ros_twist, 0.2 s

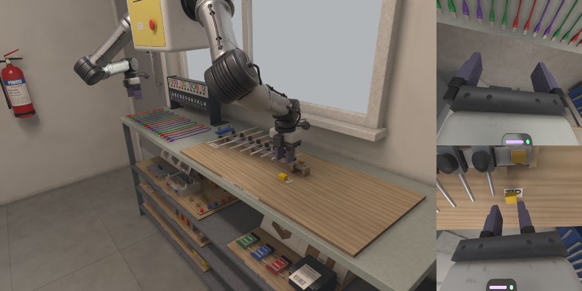R 156 -437 895, 0 0 -100, 11 -99 0, 31. L 39 569 991, 0 0 -100, 0 -100 0, 94. Base. Camera -567 -1048 1337, 54 75 -38, 79 -61 -6

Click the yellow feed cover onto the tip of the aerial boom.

right_twist: {linear: {x: -0.037, y: -0.016, z: -0.069}, angular: {x: 0.00, y: 0.00, z: -0.06}}
right_gripper: {position: 0.037}
left_twist: {linear: {x: 0.000, y: 0.000, z: 0.000}, angular: {x: 0.00, y: 0.00, z: 0.00}}
left_gripper: {position: 0.094}
cmd_vel: {linear: {x: 0.000, y: 0.000}, angular: {z: 0.00}}
